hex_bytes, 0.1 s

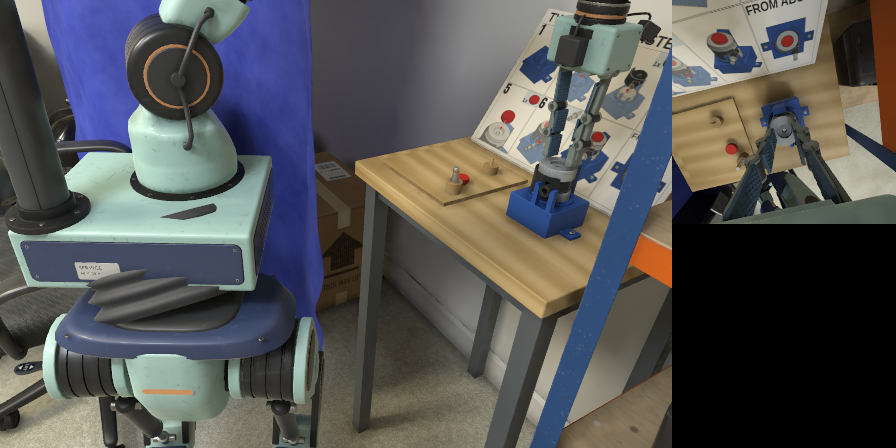R 352 301 722, 0 100 0, 48 0 -88, 29. Base. Camera 1250, 1 52 85, 100 -2 0

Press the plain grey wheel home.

800800800800800800C92800800800
